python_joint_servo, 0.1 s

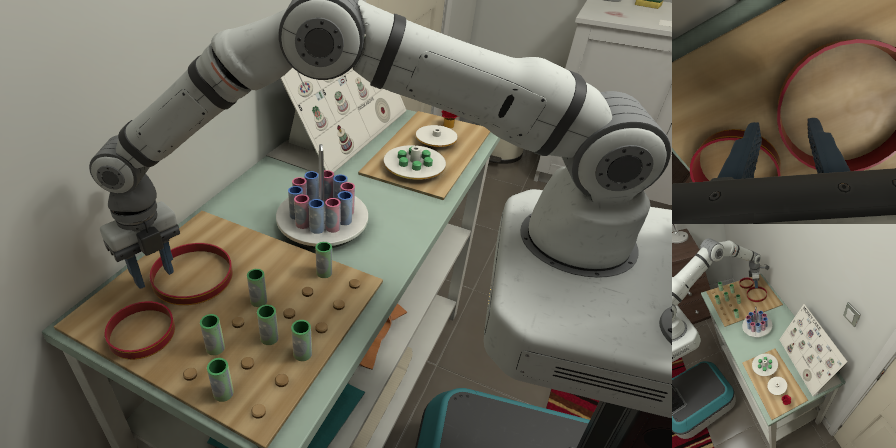R joints -13 63 66 0 50 44, 753 155 808, 0 0 -100, -51 -86 0, 44. Torso joints 530. Base. Camera 238 690 1447, 25 -75 -62, -95 -32 0
arm.servo_j([-0.226, 1.100, 1.144, -0.002, 0.877, 0.765])
arm.gripper.move(0.044)
torso.move(0.530)
base.move(0.000, 0.000, 0.000)

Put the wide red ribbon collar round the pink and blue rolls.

arm.servo_j([-0.227, 1.107, 1.138, -0.001, 0.875, 0.765])
